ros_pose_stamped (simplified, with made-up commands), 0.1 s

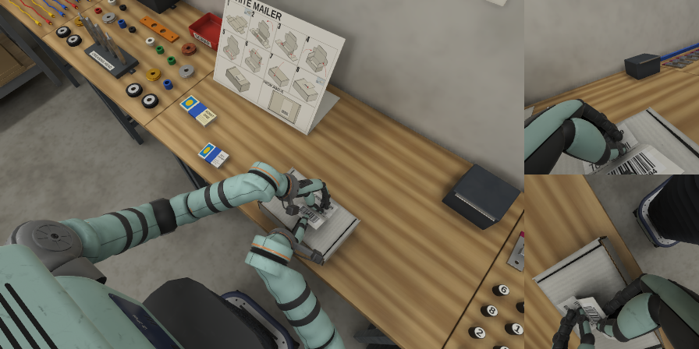R 439 -17 957, 96 13 -26, -27 2 -96, 0, tips 12 30 104, 18 42 105, 4 43 105. L 500 -28 932, -6 -53 -85, -99 13 -1, 2, tips 13 -32 105, 17 -48 106, 4 -45 104. Base. Camera 213 -143 1678, 32 35 -88, 63 -77 -8
right_pose: {position: {x: 0.4387, y: -0.0172, z: 0.9565}, orientation: {x: -0.584, y: 0.539, z: -0.384, w: 0.470}}
right_gripper: {position: 0.0000}
right_thumb: {thumb_x: 0.0124, thumb_y: 0.0303, thumb_z: 0.1044}
right_index: {index_x: 0.0178, index_y: 0.0420, index_z: 0.1054}
right_middle: {middle_x: 0.0037, middle_y: 0.0429, middle_z: 0.1053}
left_pose: {position: {x: 0.4997, y: -0.0283, z: 0.9324}, orientation: {x: 0.634, y: -0.722, z: 0.186, w: 0.204}}
left_gripper: {position: 0.0021}
left_thumb: {thumb_x: 0.0129, thumb_y: -0.0318, thumb_z: 0.1045}
left_index: {index_x: 0.0174, index_y: -0.0477, index_z: 0.1055}
left_middle: {middle_x: 0.0036, middle_y: -0.0452, middle_z: 0.1039}
base: {forward: 0.0000, left: 0.0000, turn_left: 0.000}

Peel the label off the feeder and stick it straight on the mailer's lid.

right_pose: {position: {x: 0.4404, y: -0.0170, z: 0.9574}, orientation: {x: -0.584, y: 0.540, z: -0.383, w: 0.469}}
right_gripper: {position: 0.0070}
right_thumb: {thumb_x: 0.0124, thumb_y: 0.0253, thumb_z: 0.1044}
right_index: {index_x: 0.0178, index_y: 0.0495, index_z: 0.1054}
right_middle: {middle_x: 0.0037, middle_y: 0.0489, middle_z: 0.1053}
left_pose: {position: {x: 0.5004, y: -0.0284, z: 0.9266}, orientation: {x: 0.635, y: -0.722, z: 0.183, w: 0.205}}
left_gripper: {position: 0.0147}
left_thumb: {thumb_x: 0.0120, thumb_y: -0.0278, thumb_z: 0.1055}
left_index: {index_x: 0.0174, index_y: -0.0479, index_z: 0.1056}
left_middle: {middle_x: 0.0026, middle_y: -0.0625, middle_z: 0.1108}
base: {forward: 0.0001, left: 0.0000, turn_left: 0.000}
